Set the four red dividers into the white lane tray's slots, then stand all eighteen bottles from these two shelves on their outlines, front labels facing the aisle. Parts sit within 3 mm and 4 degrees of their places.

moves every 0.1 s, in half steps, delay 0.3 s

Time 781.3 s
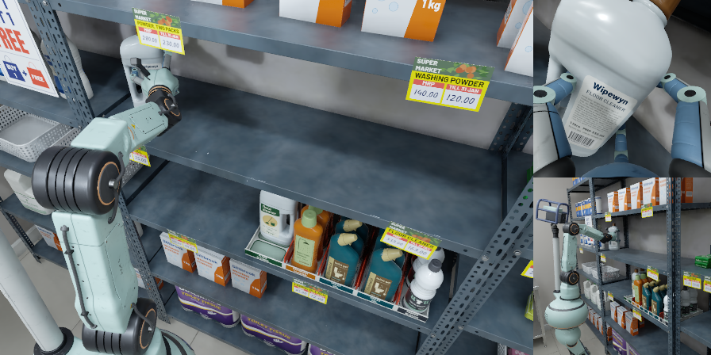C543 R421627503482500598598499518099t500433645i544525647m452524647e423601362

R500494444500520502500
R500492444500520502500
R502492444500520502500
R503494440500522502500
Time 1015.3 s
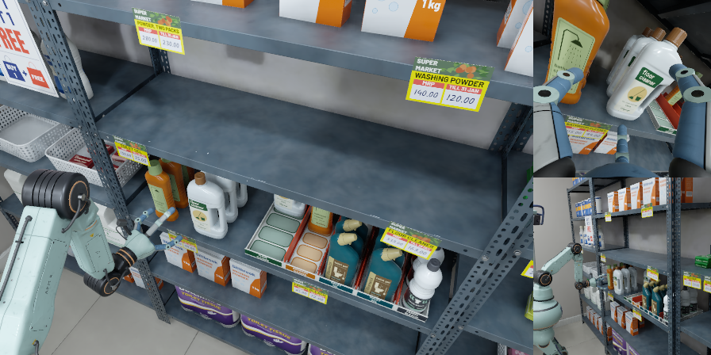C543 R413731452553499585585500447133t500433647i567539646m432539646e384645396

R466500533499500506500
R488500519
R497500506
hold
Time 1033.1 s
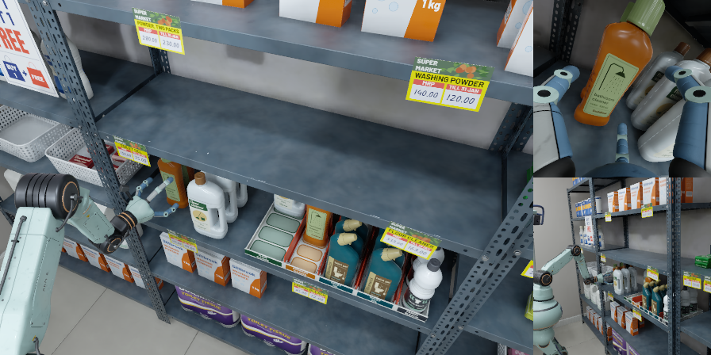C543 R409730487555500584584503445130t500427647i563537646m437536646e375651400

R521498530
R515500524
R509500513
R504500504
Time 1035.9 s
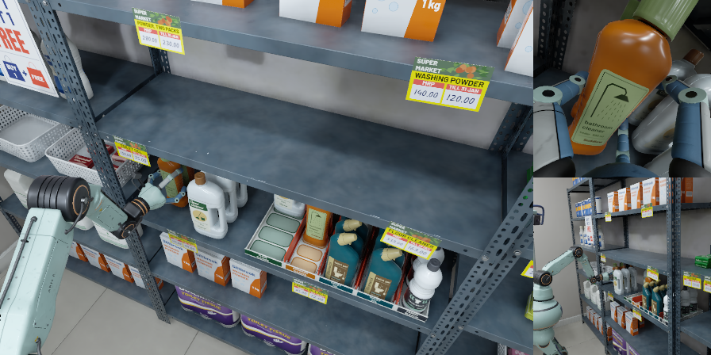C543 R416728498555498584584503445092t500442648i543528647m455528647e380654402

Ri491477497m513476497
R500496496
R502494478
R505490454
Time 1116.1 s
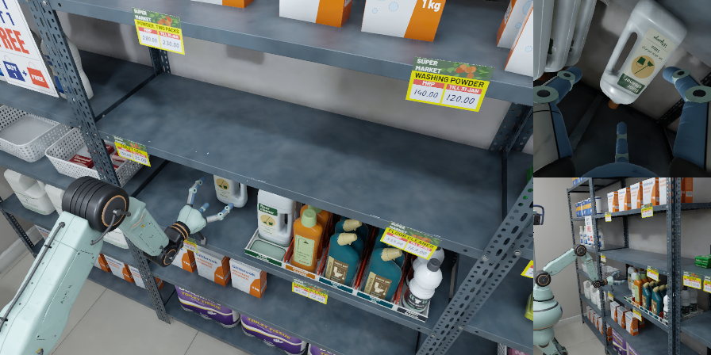C543 R451728473551500586414497551124t500430647i561535646m439535646e406647392

R494500519498500498500
hold
hold
hold
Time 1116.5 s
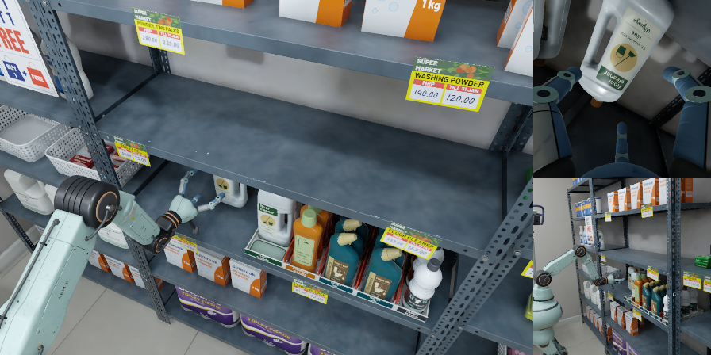C543 R443728485552500586414500552124t500430647i561535646m439535646e399650396

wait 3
R510500517
R522500537
R529502549502500500500
R528502553
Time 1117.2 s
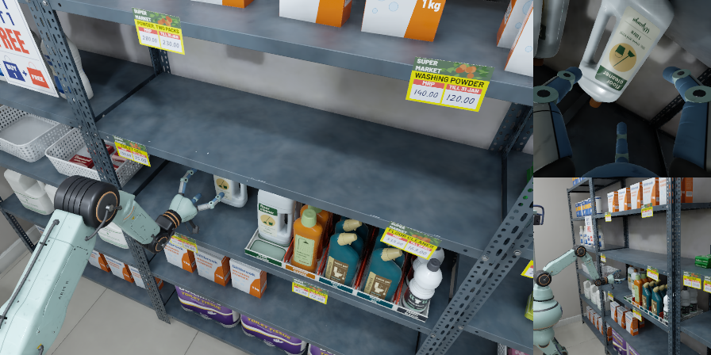C543 R443728485552500586414500552124t500430647i561535646m439535646e399650396

R527500549
R525500543
R522498537
R519500532
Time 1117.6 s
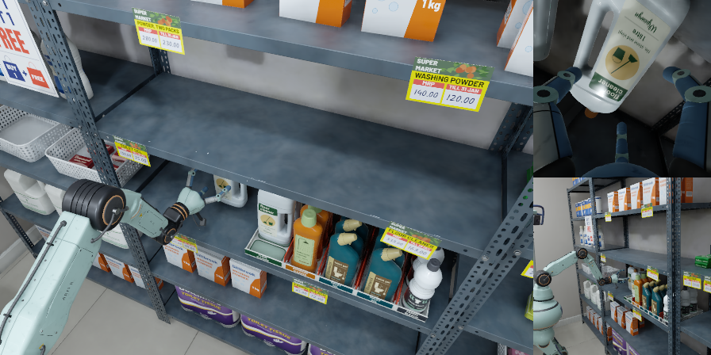C543 R448728495552499585415500552124t500430647i561535646m439535646e401656398

R517500528
R515500524
R508498515
Rt500499500
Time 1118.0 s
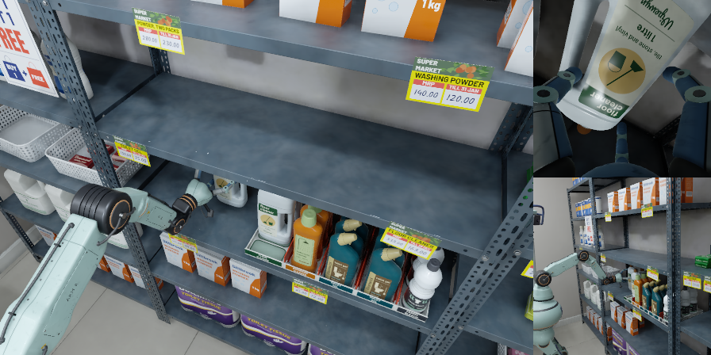C543 R453728503552499585415500552124t500430647i561535646m439535646e402661400

hold
hold
Rt500504500i488493501m513493501
Rt500516501
Rt500517501i489494500m512494500
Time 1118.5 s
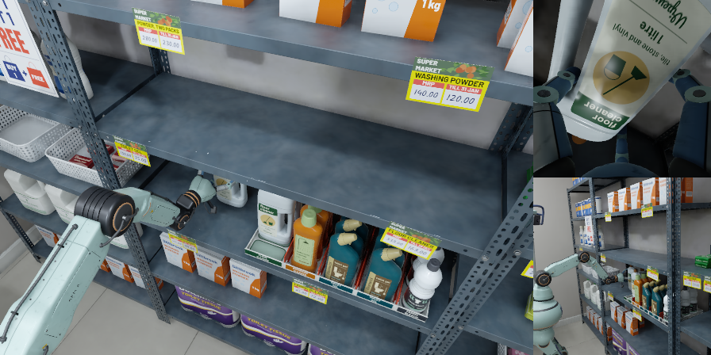C543 R455728507552499585415500552124t500430647i561535646m439535646e403664400

Rt500517500i489493499m508496499
Rt500520500i488491499m510493498
Rt500523500m511489499
Rt500528499m513485499
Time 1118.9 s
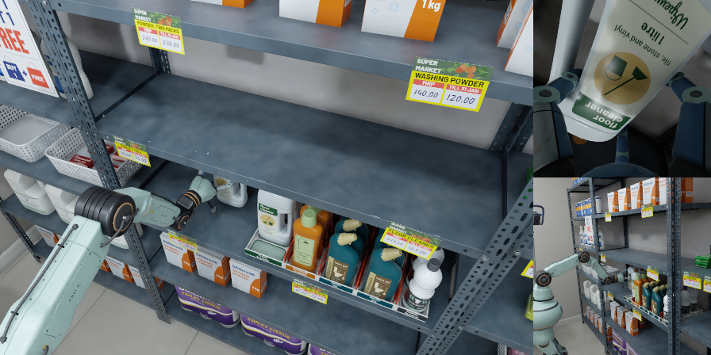C543 R456728507552499585415500552107t500436647i552532647m449531647e403663400

Rt500532498m514481499
Rt500532498m513479499
hold
R498500500
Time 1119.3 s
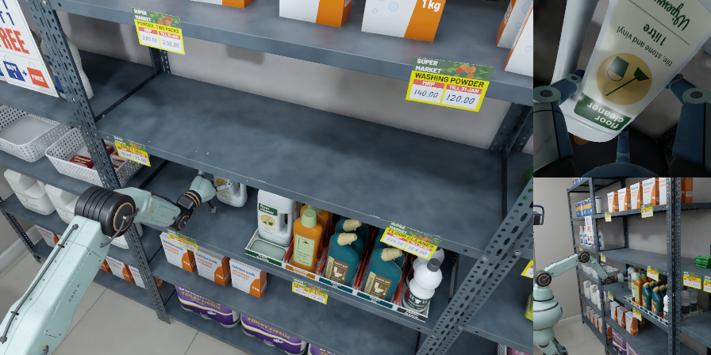C543 R456728507552499585415500552103t500439647i549533646m451532646e403663400

hold
hold
R500498500
R502496500t500508498m503493501
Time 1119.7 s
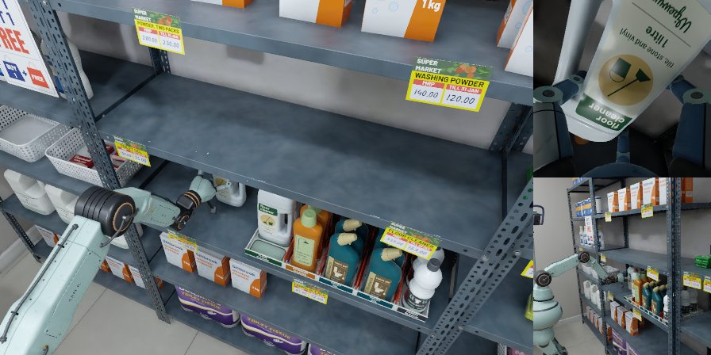C543 R456728507552499586414500552102t500441648i549534646m451532646e403663400

R502492500t500512497m504487501
R502486500m506482500
R502480500t500519497m508477499
R500476498t500527498m509476498
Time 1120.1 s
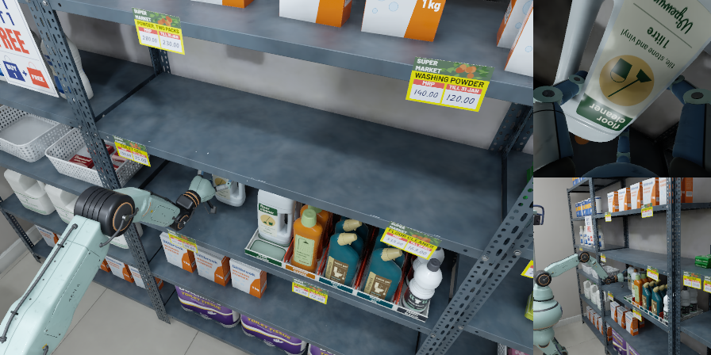C543 R455728507552499586414500552103t500440647i549535646m451533646e403663400

R500480498t500532497m508477497
R500486500
R500492500498500498500
hold
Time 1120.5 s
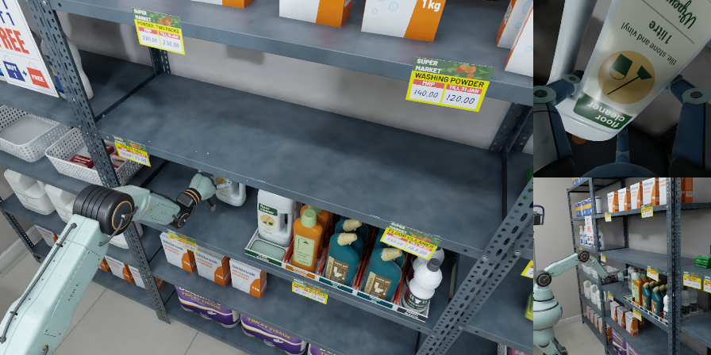C543 R456725507552499585415499552101t500438645i548532646m453529647e403661400

R499494494
R501490474
R507484451
R512480425
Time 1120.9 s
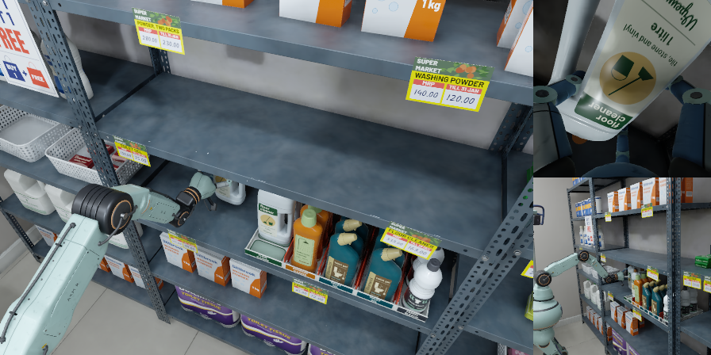C543 R456725507552500585415500552100t500439645i547534646m453529647e403661399

R514480405
R518480395
R520480394
R523480396
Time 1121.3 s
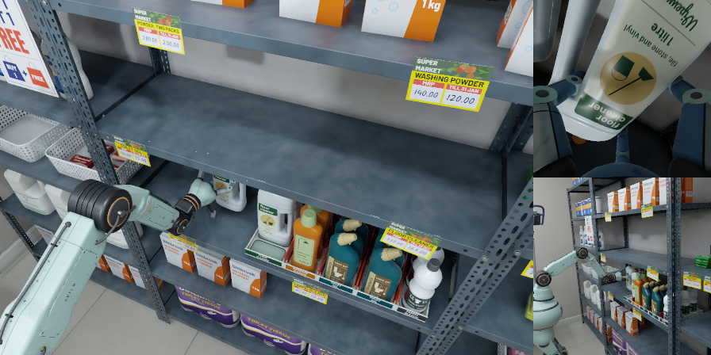C543 R458722495552500586414500552100t500440645i547534646m453529647e405654396

R527482404
R529484417
R533488433498498496500
R543488440
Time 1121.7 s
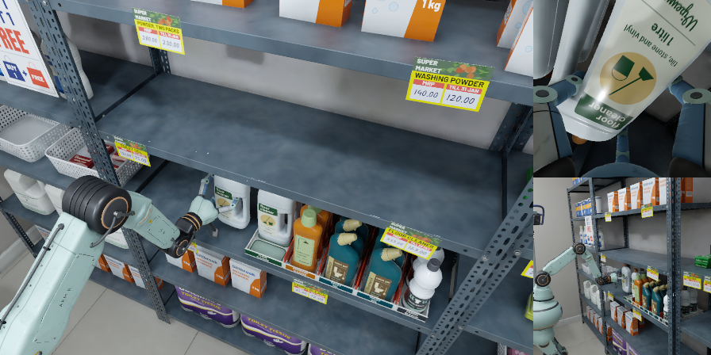C543 R462719472552500586414499552100t500440645i547534646m453529647e409643387

R552488445498498496500
R560488448498496496500
R568488449498496496500
R565490455
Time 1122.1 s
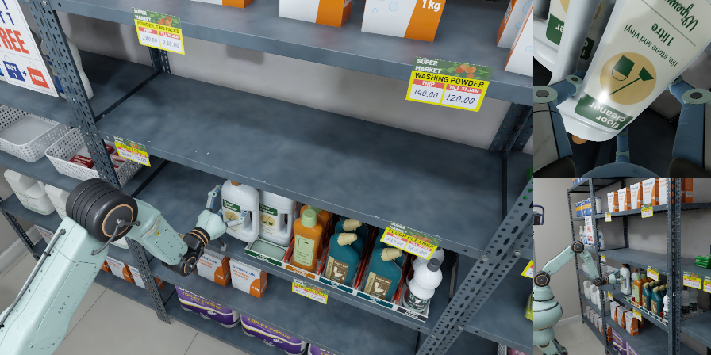C543 R470717457551500586414501551100t500440645i547534646m452529647e416638379

R556494466500498498500
R536504488
R520512504
R507508509
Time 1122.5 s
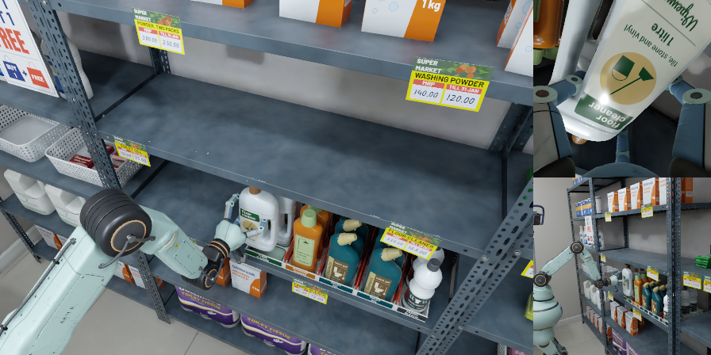C543 R484716447548500587413502548100t500440645i547534646m453529647e425637370

R502500504498500498500
hold
hold
hold
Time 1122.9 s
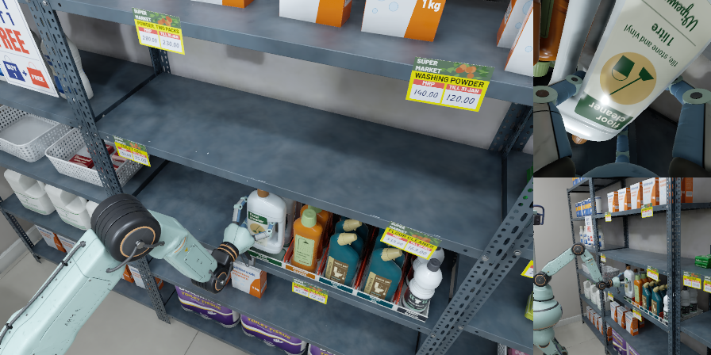C543 R489718447548499588412502548100t500440645i547534646m453529647e429640370

hold
hold
hold
R498494498
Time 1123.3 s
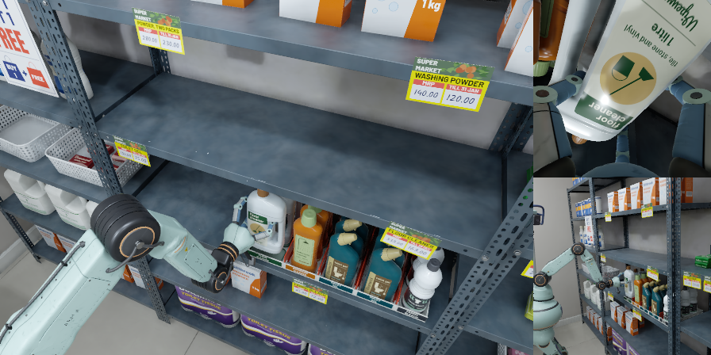C543 R489718447548500588412503548100t500440645i547534646m453529647e429640370

hold
R498494498
hold
hold
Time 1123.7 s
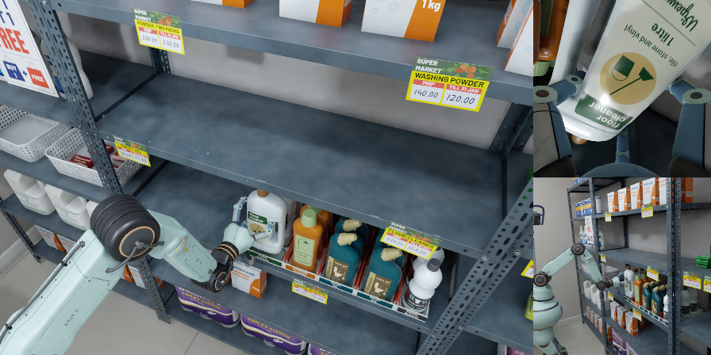C543 R488718447548500588412503548100t500440645i547534646m453529647e428640370

R502504502
R504514504498500496500
R502520504
R500518500
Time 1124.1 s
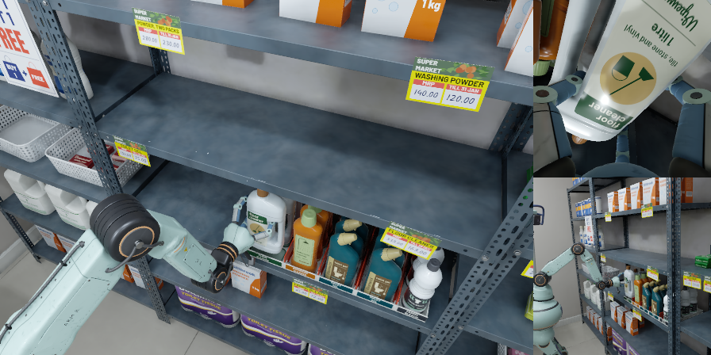C543 R488718447548500588412503548100t500440645i547534646m452529647e428640370

R500518498
R500518500
R500510500
hold
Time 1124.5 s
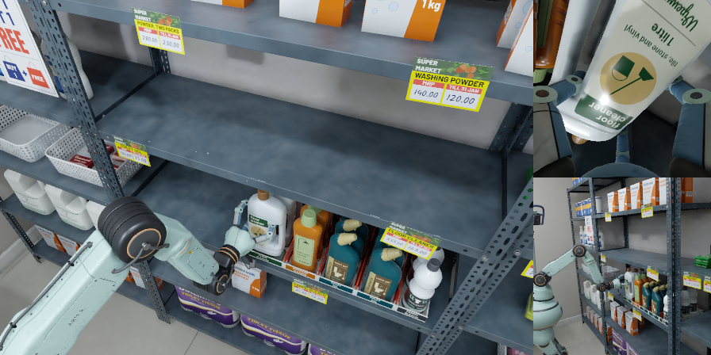C543 R489723448548499588412504548100t500440645i547534646m452529647e430644371

hold
hold
hold
hold
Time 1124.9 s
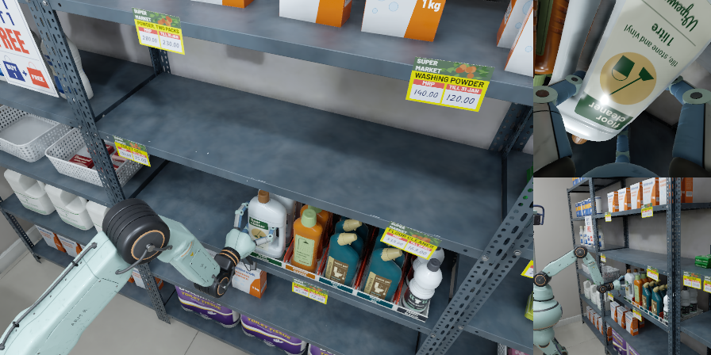C543 R489725448548500588412504548100t500440645i547534646m453529647e431646372

hold
R498498500500500500500
R498502502
R500502502
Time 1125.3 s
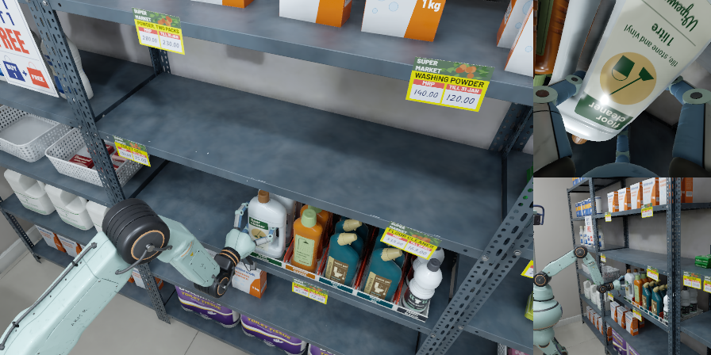C543 R489725448548500588412504548100t500440645i547534646m453529647e431646372

R500500500
hold
R498498498
hold
